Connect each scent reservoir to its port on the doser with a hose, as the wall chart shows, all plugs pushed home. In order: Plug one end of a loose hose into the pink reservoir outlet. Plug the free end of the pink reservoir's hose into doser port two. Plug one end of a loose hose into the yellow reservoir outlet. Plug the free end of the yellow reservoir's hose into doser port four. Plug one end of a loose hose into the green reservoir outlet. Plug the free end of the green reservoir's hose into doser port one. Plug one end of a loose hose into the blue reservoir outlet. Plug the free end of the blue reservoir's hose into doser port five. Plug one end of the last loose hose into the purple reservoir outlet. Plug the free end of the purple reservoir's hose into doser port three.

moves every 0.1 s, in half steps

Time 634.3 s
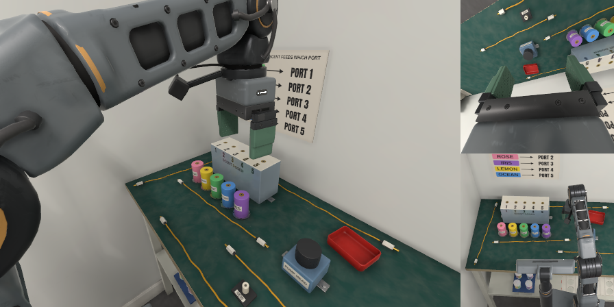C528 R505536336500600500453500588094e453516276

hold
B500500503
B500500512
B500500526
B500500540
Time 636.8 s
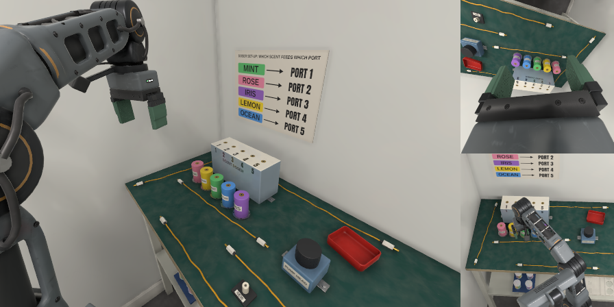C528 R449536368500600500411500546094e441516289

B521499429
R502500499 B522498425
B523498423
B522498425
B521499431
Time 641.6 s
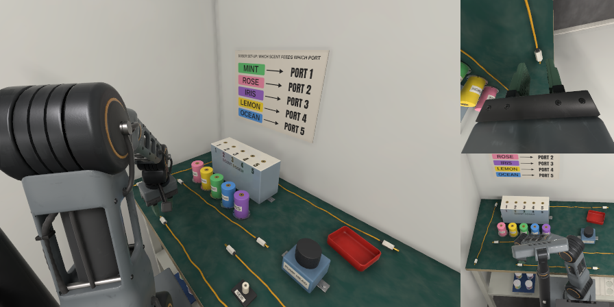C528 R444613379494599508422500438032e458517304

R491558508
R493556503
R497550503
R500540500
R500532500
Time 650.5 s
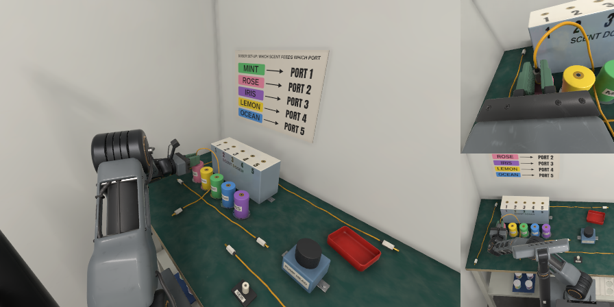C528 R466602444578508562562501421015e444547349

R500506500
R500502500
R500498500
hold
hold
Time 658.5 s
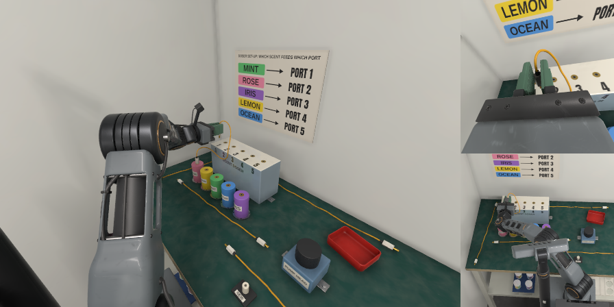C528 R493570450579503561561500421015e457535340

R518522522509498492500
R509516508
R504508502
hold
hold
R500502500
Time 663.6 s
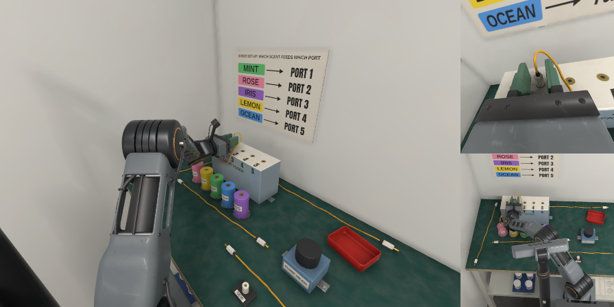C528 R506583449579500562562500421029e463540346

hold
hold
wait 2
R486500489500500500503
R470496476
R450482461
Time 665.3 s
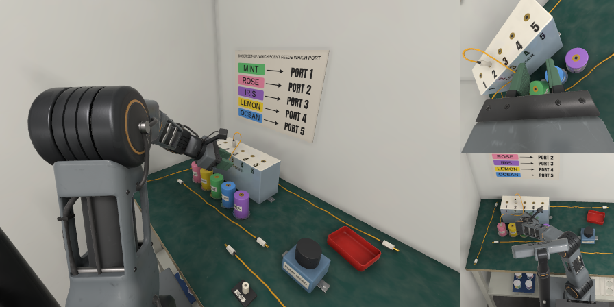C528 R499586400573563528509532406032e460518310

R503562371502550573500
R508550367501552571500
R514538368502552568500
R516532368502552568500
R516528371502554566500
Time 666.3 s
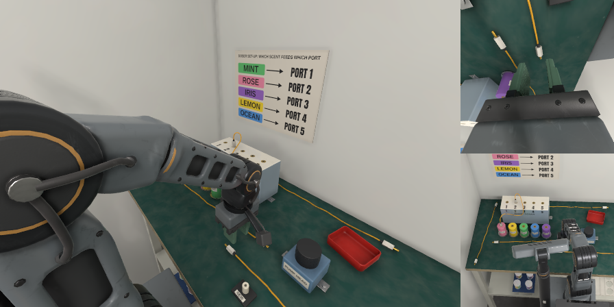C528 R502608347494599508422501437032e459515287

R502508496
hold
R500500500
hold
hold
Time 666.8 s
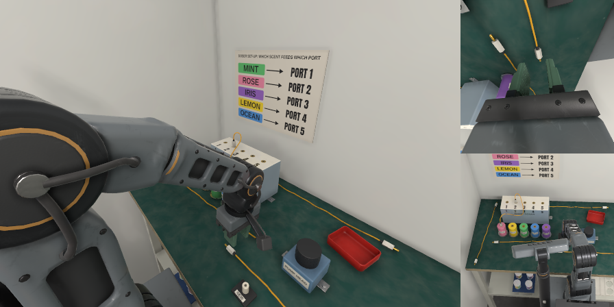C528 R502609347494599509421500438032e459515287

hold
R497518505
R495536509500498500500
R492552512
R492558509500498500500
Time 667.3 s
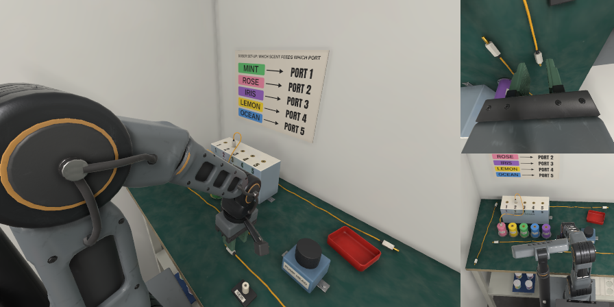C528 R501617349493599508422500437032e462515291

R492556506500498500500
R495548504
R498540501
R500532500
R500524500
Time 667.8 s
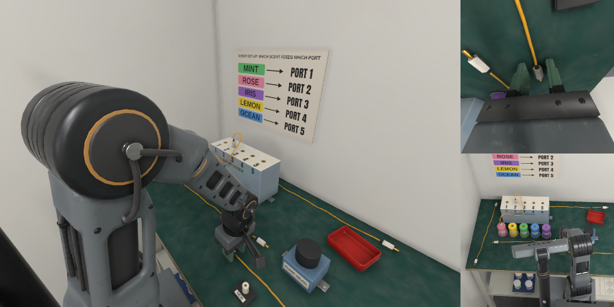C528 R500628349493599508423500437032e468516299

R499516498
hold
hold
R502502499500500500468
R500500500
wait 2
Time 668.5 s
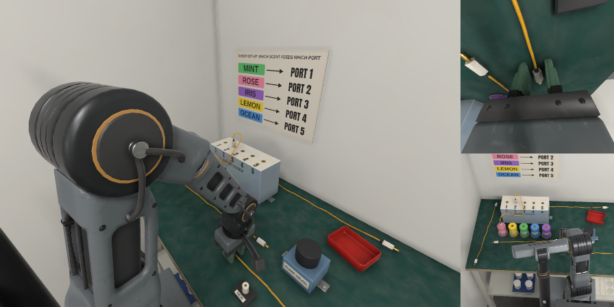C528 R500629349494599508423500437023e469517300

hold
hold
hold
hold
R501482502
R500460503500498500500
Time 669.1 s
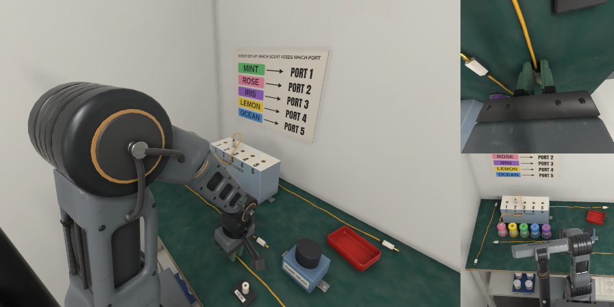C528 R500628349494599508423500437015e468516299

R495434509500492497500
R488420520499484493500
R474412534501472486500
R461410547504460479500
R449412554507454474500
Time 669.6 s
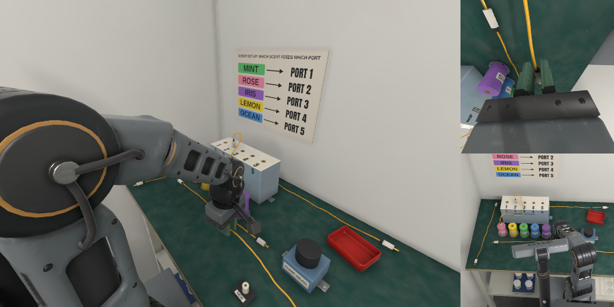C528 R496610354500600509433507426015e459515287

R442416555509452472500
R435418550512452470500
R431420548514452470500
R427418544516454472500
R426418539519456472500
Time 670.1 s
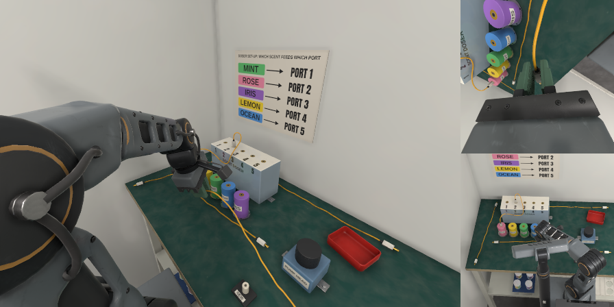C528 R478586369522594524479529407015e459516276

R425418535520456471500
R423416532523458471500
R423414529526460471500
R423412526529460469500
R428412532532462464500
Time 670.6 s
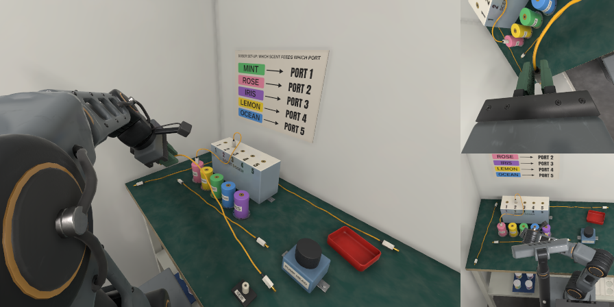C528 R458563377532578553524548415015e466518270

R437420543534468457500
R457444561532476451500
R478472580529482443500
R499510594520490440500
R517538600513496440500
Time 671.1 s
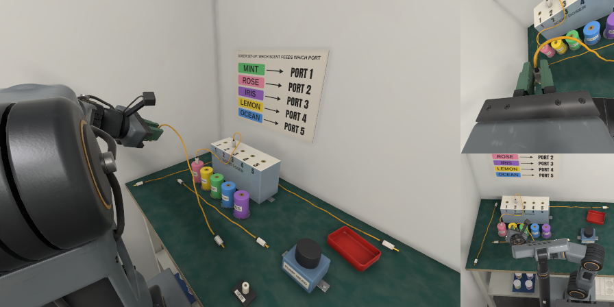C528 R449551394548543577562545436015e463515282

R529560595507500445500
R534572589501500450500
R534580580497500456500
R537586573497498461500
R539592567496496467500
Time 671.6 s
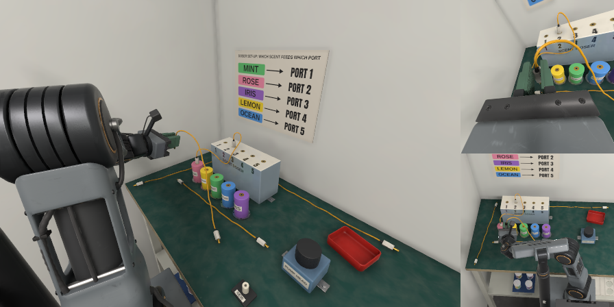C528 R456569416560518578576516437015e452518309

R539594561494496471500
R537588552495496478500
R534576542496496485500
R528556529
R522538518497500497500
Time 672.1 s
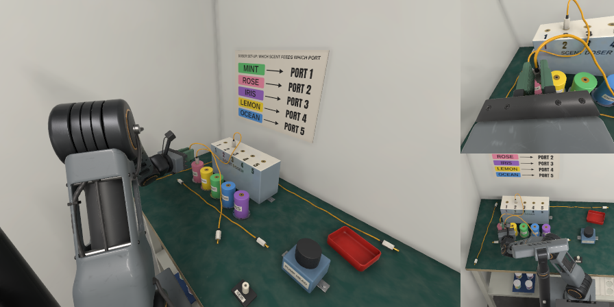C528 R463587428559510580580501440015e449527328

R515520509
hold
hold
hold
hold
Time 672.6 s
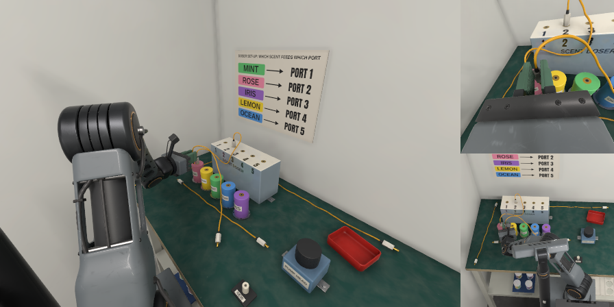C528 R465591430560511580580500440015e450528330

hold
R500500500
hold
hold
hold
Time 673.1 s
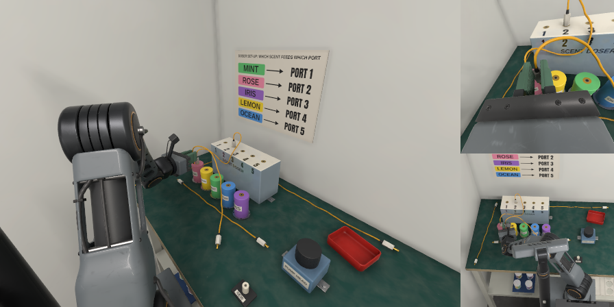C528 R465591430560511579580500440015e450528330

hold
R516504500
R531506503
R545512505
R548516502
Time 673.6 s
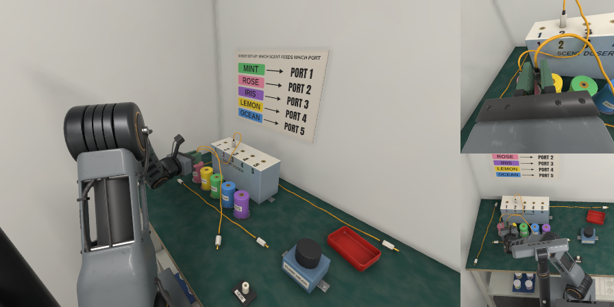C528 R469591431560511580580500440015e452528331

R541522500
R528524500
R514522499
R506516498
R502508499
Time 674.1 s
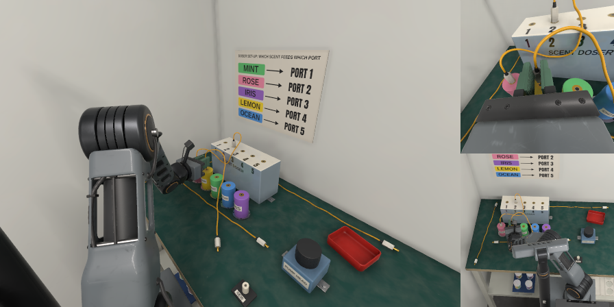C528 R477597431560511580580500440015e454530334

hold
hold
hold
R500504500
R500508500
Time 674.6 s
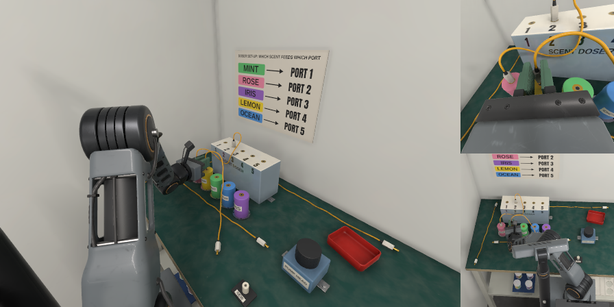C528 R477598431560511579580500440015e454530334

R500510500
R500508500
R500508500
R500512500
hold
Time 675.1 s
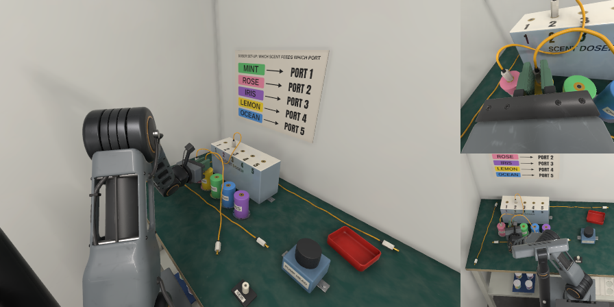C528 R477600431560510580580500440015e454532336

hold
hold
R502510499
R502516499
R500520500
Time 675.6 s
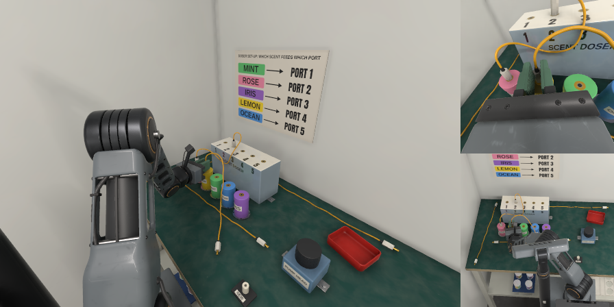C528 R477601431560509580580500440015e454532337

R500522500
R500520500
R502518499
hold
hold
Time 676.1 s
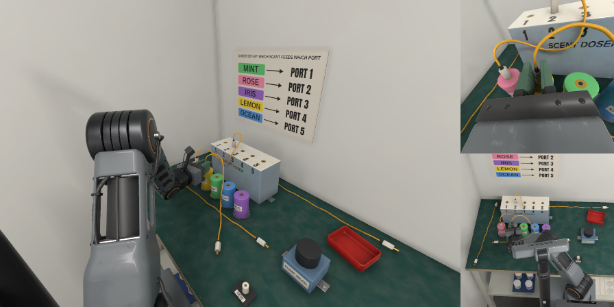C528 R477602431560508580580500440015e453533338

R502512499
R500506500
R500500500
R500498500
R502496499
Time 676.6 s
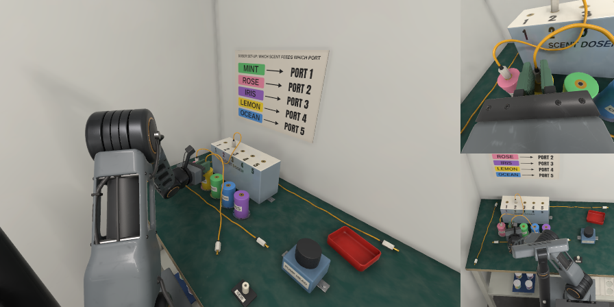C528 R477602431560510580580500440015e453532337

hold
hold
R500500500
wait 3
R500500500500500500515
R500500500500500500514
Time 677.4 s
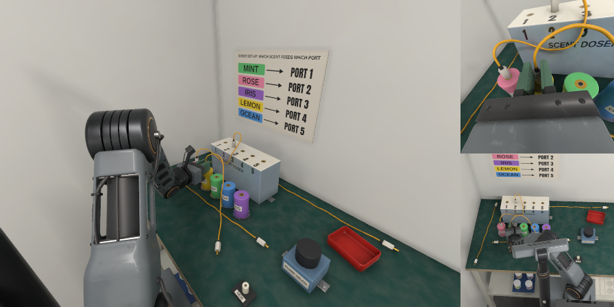C528 R477602431560511579580500440015e453532337

hold
hold
hold
hold
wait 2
R490494485500500500503
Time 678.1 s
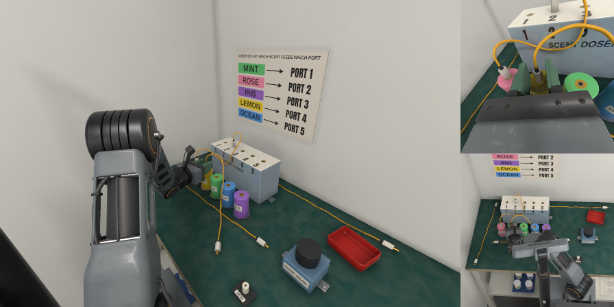C528 R477602431560511579580500440029e453532337

R476488468501500502500
R466478448507504505500
R465472438516512510500
R485468437535528521500
R510472443555544533500
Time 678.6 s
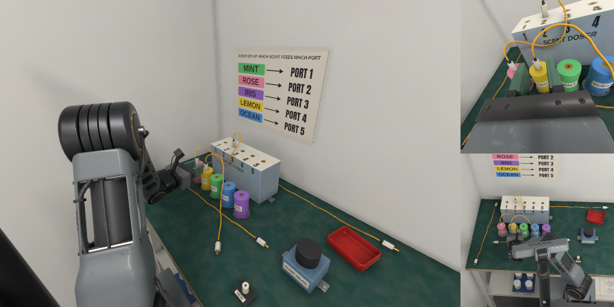C528 R470596418566506575574514434032e450528330

R528484452566550537500
R533492455572552534500
R533498455575552529500
R532502454577550525500
R529502450579550521500
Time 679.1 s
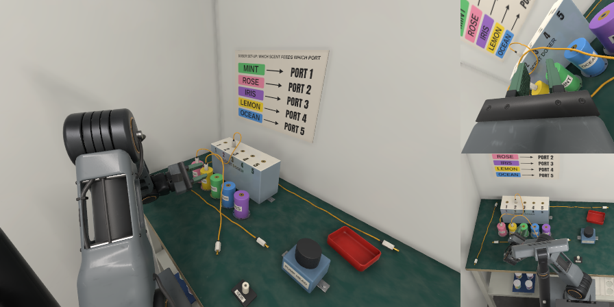C528 R478594406592492538531573439032e446533336

R527502447579550518500
R521504447578550514500
R518504446580552512500
R517504448580552512500
R514504450577554512500
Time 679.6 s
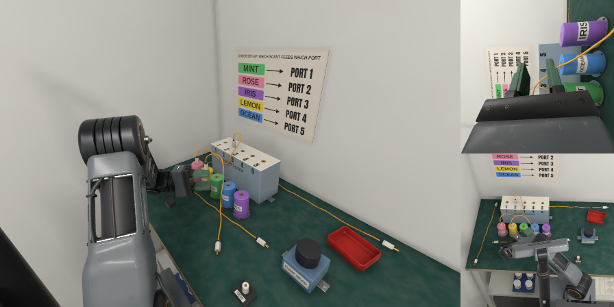C528 R483595392599496489504600497032e447537341

R512504454576554511500
R510504458576554511500
R507504461576556511500
R502504465574556512500
R500504469573558510500
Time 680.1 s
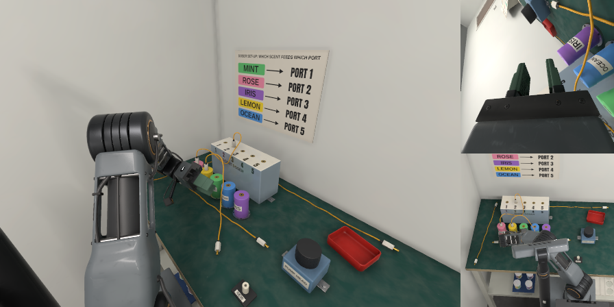C528 R485596382582527450509581558032e453534339

R500504472573560510500
R498504476570560510500
R496502480569562508500
R495500484566564508500
R496500485565566507500
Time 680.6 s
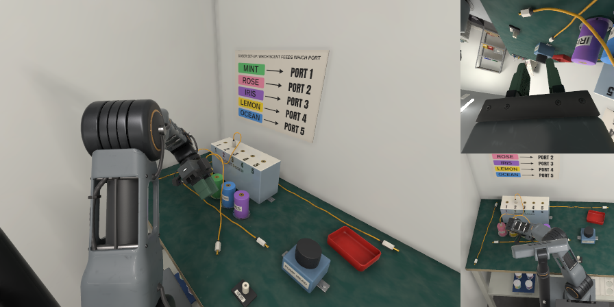C528 R484597376547568444546535581032e460526328

R494498489562568506500
R494496492560570508500
R495496497559572509500
R496496498556572509500
R497498500548566508500
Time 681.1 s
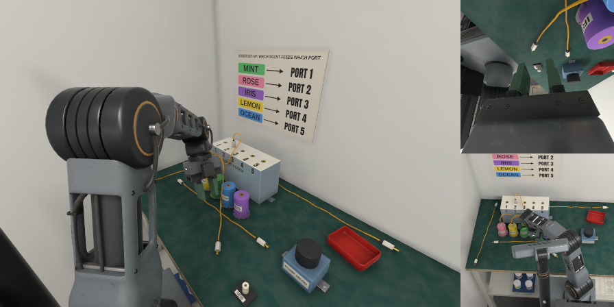C528 R483596374513595470588503547032e463519311

R498502501538556508500
R500512503526540507500
R501516502517526505500
R500512500508512501500
R500504500
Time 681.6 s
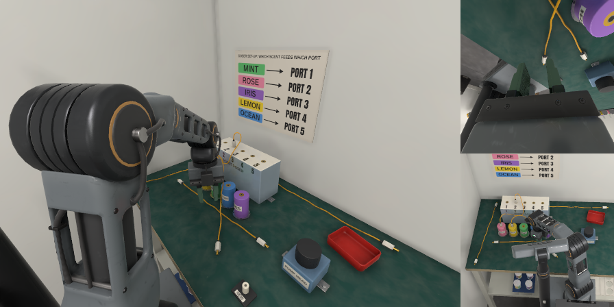C528 R482599374502599489599500516032e464517304

R500502500
R500502500500500500500
hold
hold
hold
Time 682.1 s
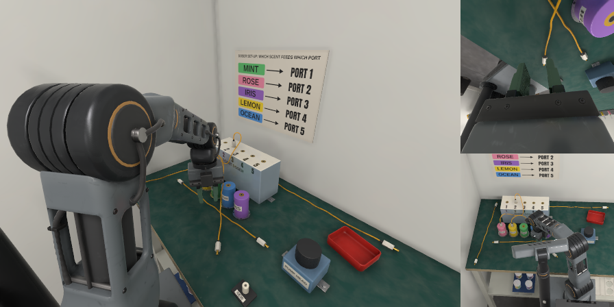C528 R482599374502599490599500516032e463517304

R507516487
R513536471500498500500
R520556455
R521568447500498500500
R517570445500496500500
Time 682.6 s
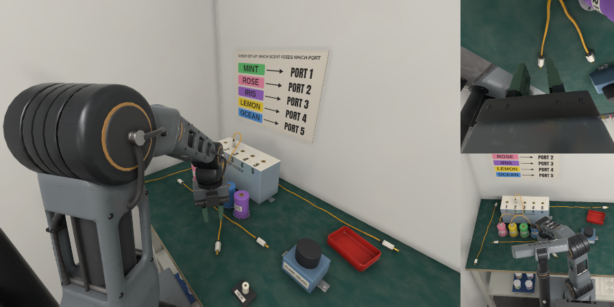C528 R486612365502599490599500517032e464516302

R512564451
R508558465
R504554476
R503548487
R501538494
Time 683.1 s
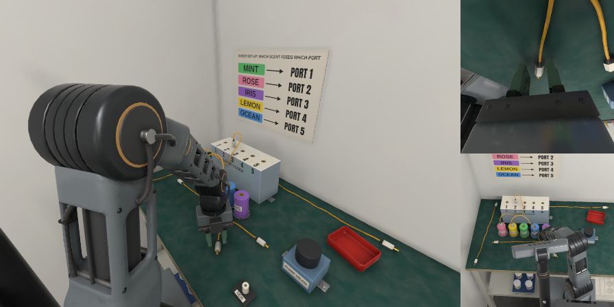C528 R488626358502599490598500518032e466517305

R499528498
R499518498
R500510500
hold
hold
R501502502500498500468
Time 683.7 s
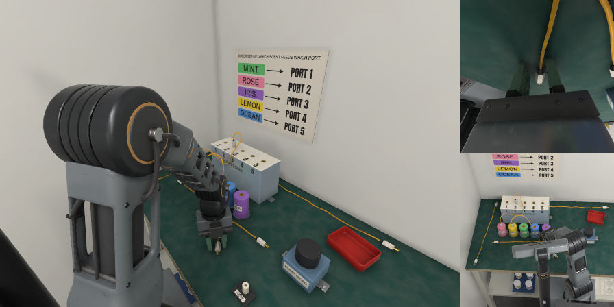C528 R488629358502599490598500518032e467518308

R501500502
R501500502500500500500
hold
hold
hold
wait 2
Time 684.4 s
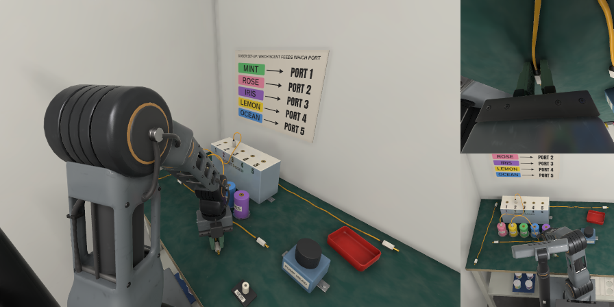C528 R488629358502599490598500519015e467518308

R500482500
R500460503
R502436512507502499500
R503424526518504500500
R505424553537510501500
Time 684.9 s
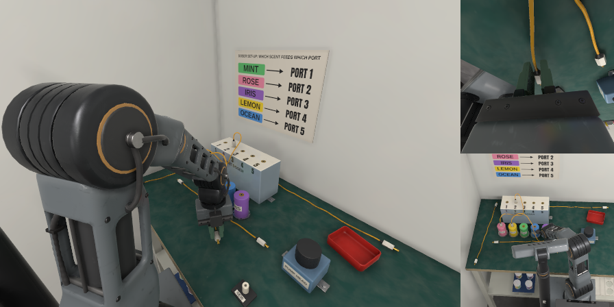C528 R488617360502600496598499517015e464516299

R508434576554514500500
R515444588563518498500
R521446589564520497500
R527444587565522494500
R528444583563524492500
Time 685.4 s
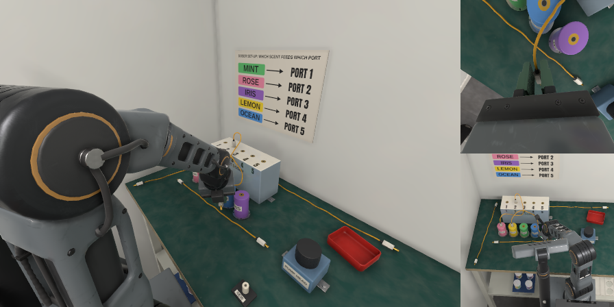C528 R492602382508588546600492499015e461515291

R526452569553524493500
R524462558545522495500
R520468553537520495500
R526466564541526493500
R530460581545536489500
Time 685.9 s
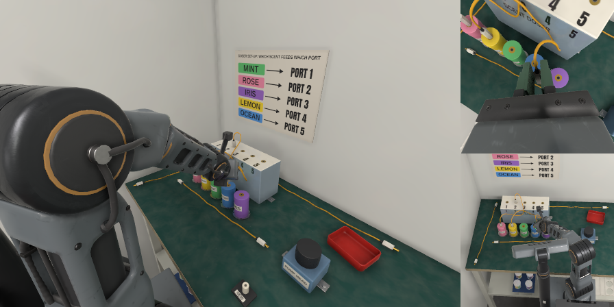C528 R498592396523566572597491478015e462515294

R532448593546544483500
R529434593542548479500
R525422585541550477500
R522420575542550479500
R521444563536544481500
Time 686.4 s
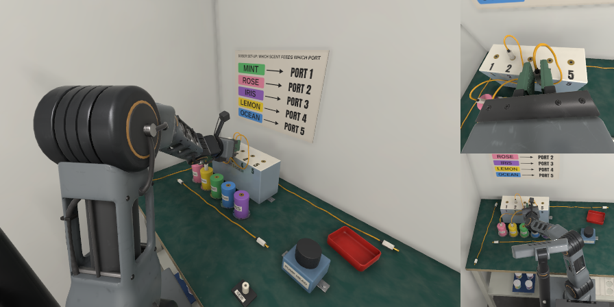C528 R506575419561530574578493438015e463519312

R522478552529536484500
R522508539520524489500
R517522525
R510520510504502499500
hold
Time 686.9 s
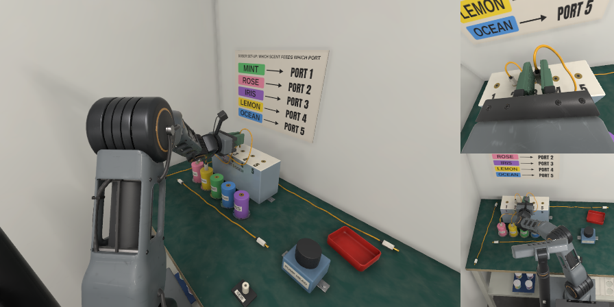C528 R511573429578510561562500421015e464525326

hold
hold
hold
R516504497
R532506495
R545512492
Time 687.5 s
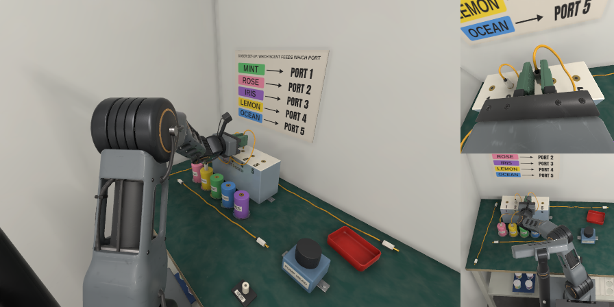C528 R515575428578510562562500421015e465525327

R545516492
R538520492
R528522493
R515520496
R506516498
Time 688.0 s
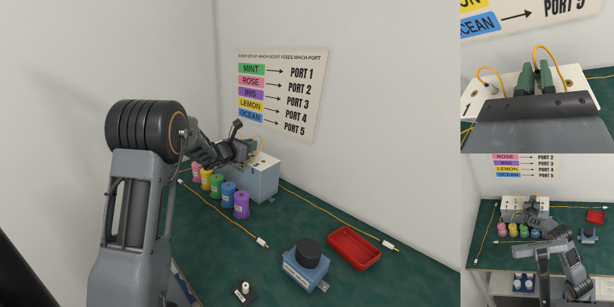C528 R523580427578510562562500421015e468526328

R502510499
hold
R500500500
hold
hold
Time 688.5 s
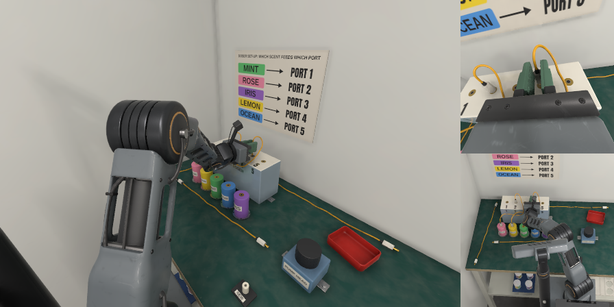C528 R523581427578510562562500421015e469527329

R500504500
R500508500
R500510500
R500508500
R500510500
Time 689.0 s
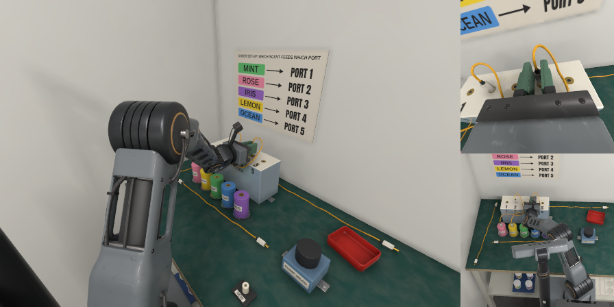C528 R523582427578510562562500421015e469527330

R500512500
hold
hold
R500506500
hold
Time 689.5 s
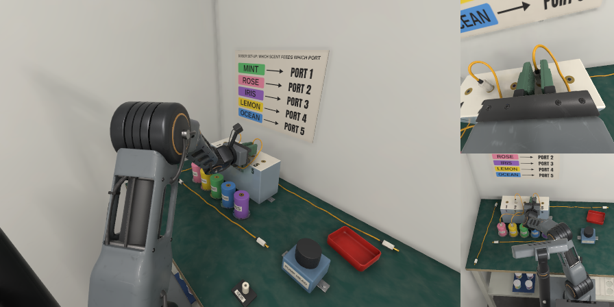C528 R523583427578510562562500421014e469528330

hold
R500510500
R500518500
R500522500
R500524500
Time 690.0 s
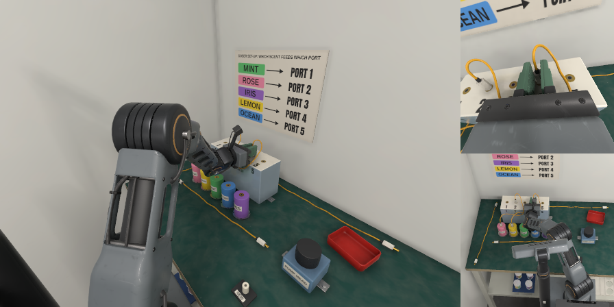C528 R523585427578509562562500421014e469528331

R500524500
R500522500
hold
hold
R500514500
R500506500
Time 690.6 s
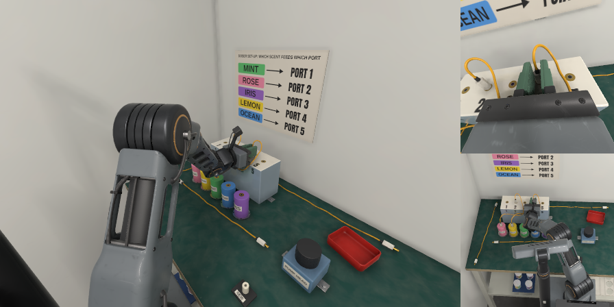C528 R523585427578508562562501421014e469529332

R500500500
R500498500
R500496500
hold
hold
